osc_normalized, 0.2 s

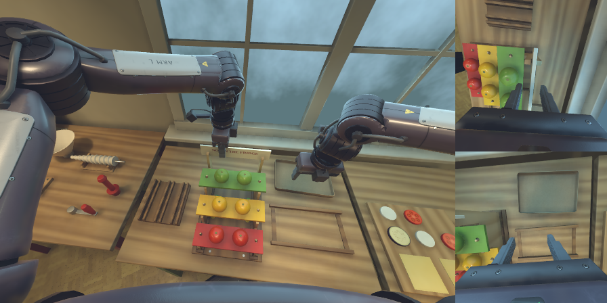R 441 -257 227, 18 -2 -98, -10 -99 0, 64. L 530 15 261, 0 0 -100, 99 -11 0, 36. Base. Head 0 50. Camera 134 -2 726, 64 0 -77, 0 -100 0

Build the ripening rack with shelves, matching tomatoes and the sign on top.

[0.000, 0.000, 0.000, 0.000, 0.000, 0.000, -0.16, -0.001, -0.001, 0.065, 0.000, 0.000, 0.000, 0.35, 0.000, 0.000, 0.000, 0.000, 0.000]
